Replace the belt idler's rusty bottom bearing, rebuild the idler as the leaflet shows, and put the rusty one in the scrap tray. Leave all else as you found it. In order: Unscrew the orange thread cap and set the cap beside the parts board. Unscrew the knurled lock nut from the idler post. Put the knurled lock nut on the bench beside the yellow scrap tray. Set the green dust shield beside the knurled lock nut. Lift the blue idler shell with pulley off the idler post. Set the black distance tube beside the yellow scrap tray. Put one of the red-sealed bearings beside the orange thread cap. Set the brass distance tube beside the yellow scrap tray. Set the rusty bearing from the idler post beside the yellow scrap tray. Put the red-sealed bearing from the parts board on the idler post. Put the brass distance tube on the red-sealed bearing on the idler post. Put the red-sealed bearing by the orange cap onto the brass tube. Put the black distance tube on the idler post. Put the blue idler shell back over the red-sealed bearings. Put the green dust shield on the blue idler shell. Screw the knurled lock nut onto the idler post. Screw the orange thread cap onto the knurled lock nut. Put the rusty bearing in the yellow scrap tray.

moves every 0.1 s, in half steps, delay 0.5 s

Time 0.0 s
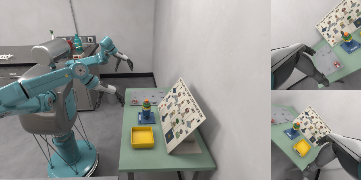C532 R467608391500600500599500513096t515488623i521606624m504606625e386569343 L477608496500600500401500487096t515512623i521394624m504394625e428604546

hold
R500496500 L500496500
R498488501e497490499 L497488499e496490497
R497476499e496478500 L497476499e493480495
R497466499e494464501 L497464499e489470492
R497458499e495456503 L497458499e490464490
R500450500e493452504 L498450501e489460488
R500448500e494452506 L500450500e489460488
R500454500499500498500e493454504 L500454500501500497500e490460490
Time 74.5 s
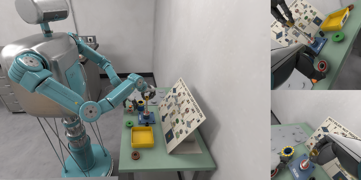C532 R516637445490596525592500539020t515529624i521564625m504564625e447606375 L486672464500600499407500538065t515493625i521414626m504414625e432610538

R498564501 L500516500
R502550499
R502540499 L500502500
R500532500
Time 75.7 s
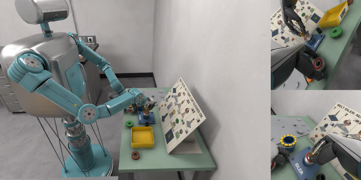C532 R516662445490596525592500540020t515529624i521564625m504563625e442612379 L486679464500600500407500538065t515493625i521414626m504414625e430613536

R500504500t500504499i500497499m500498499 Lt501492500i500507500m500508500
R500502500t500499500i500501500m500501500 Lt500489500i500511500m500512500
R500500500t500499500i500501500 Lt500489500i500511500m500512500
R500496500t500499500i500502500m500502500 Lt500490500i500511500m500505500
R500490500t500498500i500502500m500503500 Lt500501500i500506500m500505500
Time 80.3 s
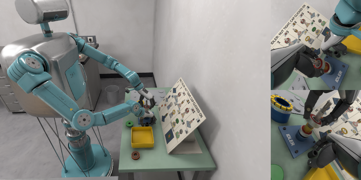C532 R516676424500600500592500539046t515516624i522578625m504578625e437614371 L517658445500600500407500538040t515482624i521427626m504428626e450601512

Rt500503500i500497500m500497500 Lt502486497i500509498m500505498
Rt500509500i500492500m500492500 L500502500t500495500i500503500m500502500
Rt500512500i500488500m500488500 Lt500501500i500499500m500499500
Rt500511500i500488500m500488500 Lt500501500m500498500
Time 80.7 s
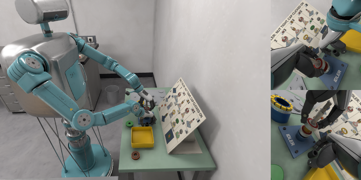C532 R516676424500600500592500539046t515516624i522578625m504578625e437614371 L517659445500600500407500538040t515482624i521427626m504428625e450602512

Rt500510500i499488500m500488500 L500500500t500501500i500498500m500498500
Rt500508500i499494500m500495500 L500496500t500502500i500498500m500497500
Rt500499500i500498500m500500499 L500490500t500505500i500494500m500493500
Rt501506498i500495498m500499499 L500472500t500510500i500489500m500488500
R499500498t502513495i500490496m501496498 L500452500t500513500i500485500m500485500e514478513
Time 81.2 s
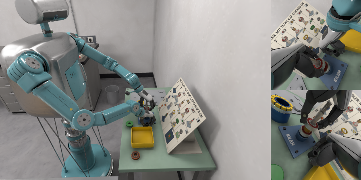C532 R516676424500600500592500539024t515527624i522566626m504566625e437614371 L517659445500600500407500538043t515485624i521425626m504427625e450602512

R500484500t502518494i499488495m501494498e506492490 L502430499t500511500i500488500m500487500
R500466500 L500416500t500506500
R502448499t502518495i499487496m500494498 L497414504
R500436500 L497422511
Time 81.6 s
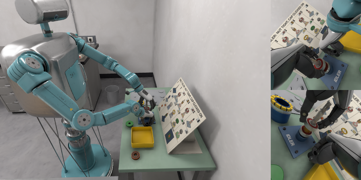C532 R516676424500600500592500539020t515528625i521563626m504563625e437614371 L516657445500600500407500538055t515489625i521419626m504419625e450601513

R501430502 L490450528
R500432504 L483478545
R500432509 L474504566
R501432511 L468524581
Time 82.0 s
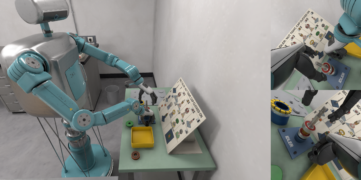C532 R516670424500600500592500539017t515530624i521563625m504561625e438613368 L516640445501600500407501538078t515500625i521407626m504407625e454595516

R500434513 L469548582e459514576
R501434518 L473564573
R499436523 L481578553
R500438530 L487582534
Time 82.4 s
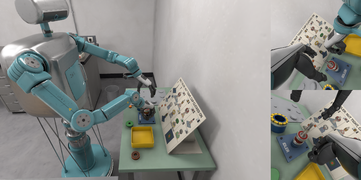C532 R516655425500600500592500539017t515530624i522563626m504561625e441610366 L513634454501600500407501538078t515500625i521407626m504406625e452594526

R501446540 L493572520
R501456549 L496552509
R499472557 L498528501
R499488557 L500512500
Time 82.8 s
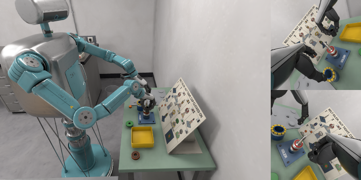C532 R516641429500600500592500539017t515530624i522563626m504561625e445606367 L508647469501600500407501538078t515500625i521407626m504406625e443598539

R498508542
R500520525
R500516509
R501506502
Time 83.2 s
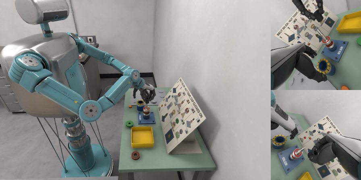C532 R516632439500600500592500539017t515530624i522563626m504561625e449603375 L506658472500600500408500538078t515500625i521407626m504406625e440602539

hold
hold
R498512501e500500496 L500518500
R498526501 L502538499
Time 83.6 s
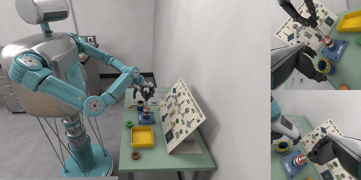C532 R516634445500600500592500539017t515530624i522563626m504561625e450603380 L507659472500600500407500538078t515500625i521407626m504406625e440602539

R500540500 L502550499
R501548502 L502552499500502500500
R499556503 L500542500
R500556500 L498530501
R500548500 L500516500
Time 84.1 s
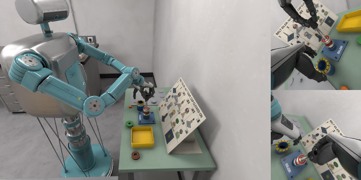C532 R516636445500600500592500539017t515530624i522563626m504561625e450603379 L507661472500600500407500538078t515500625i521407626m504406625e439603538

R500534500 L502508499
R500520500
hold
hold
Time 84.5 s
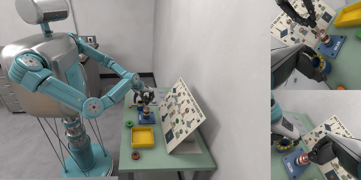C532 R516647445500600500592500539017t515530624i522562626m504561625e447607380 L507671472500600500408500539078t515500625i521407626m504406625e438606535

hold
hold
R500502500t502509498i499494498m500497499 Lt500495500i500504500m501505500
Rt500501500i500499500m500499500 Lt500490500i500509500m501511500
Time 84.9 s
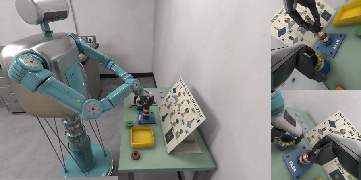C532 R516653445500600500592500539017t515530624i522562625m504561625e446608381 L507672472500600500408500539078t515500625i521407626m504406625e438607535

Rt500499500i500501500m500501500 Lt500489500i500510500m500512500
R500500500t500499500i500502500m500502500 L500500500t500490500i500510500m500512500
R500496500t500498500i500502500m500503500 Lt500490500i500510500m500505500
R500490500t500498500i500503500m500503500 Lt500502500i500504500m500505500
R500470500t500492500i500509500m500510500 Lt500498499i500502499m500502499
R500448500t500487500i500513500m500514500 L500498500t501490499i500505499m500504499
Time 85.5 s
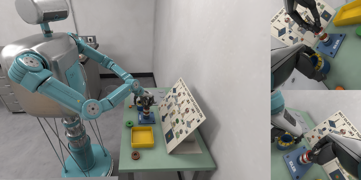C532 R516653445500600500592500539019t515528625i522563626m504561625e446608381 L507672472500600500408500539065t515493625i521413626m504414625e438607535

R499428498t500483500i499516500m500518500 L498482501t501481498i499509499m500504499
R494420497t500483500i499517500m500518500 L500462500t501481498i499510499m500505499
R480436488t501489500 L501442497t501480497i499513498m500508498e513476516
R463464477e496498463 L502430495
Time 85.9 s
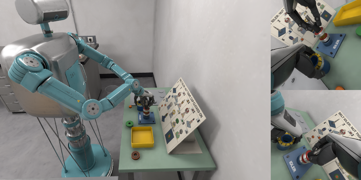C532 R516651445500600500592500539024t515526624i522566626m504565625e446608381 L507672472500600500408500539054t515490625i521420626m504421626e438607535

R439496462 L502426492
R423520453 L505426488
R423546453 L505428484
R430566458 L507430480
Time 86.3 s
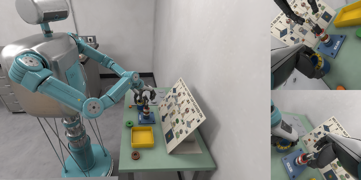C532 R515636445500600500592500539063t515507625i521586626m504586625e449604378 L507667472500600500408500539052t515487624i521420625m504421625e439604537

R440584464 L510432476
R450592470 L510432472
R461596478 L512436467
R471594484 L513442461
